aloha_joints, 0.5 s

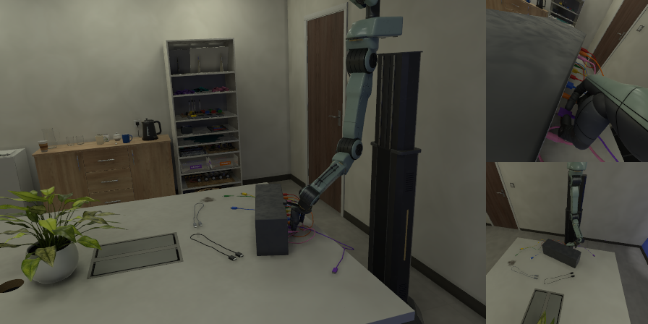R joints -28 6 64 -35 -93 147, 449 33 789, 21 -11 -97, -32 -95 4, 3, tips 22 39 129, 25 70 132, 8 54 76, -13 52 67. Torso joints 841. Base. Camera 1032 1589 1574, -21 -94 -26, -97 24 -5
[-0.486, 0.104, 1.114, -0.607, -1.617, 2.557, 0.03, 0.022, 0.039, 0.129, 0.025, 0.070, 0.132, 0.008, 0.054, 0.076, -0.013, 0.052, 0.067, 0.841, 0.000, 0.000, 0.000]

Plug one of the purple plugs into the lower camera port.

[-0.470, 0.127, 1.092, -0.595, -1.624, 2.566, 0.00, 0.023, 0.047, 0.126, 0.026, 0.062, 0.128, 0.008, 0.053, 0.076, -0.013, 0.052, 0.067, 0.841, 0.000, 0.000, 0.000]
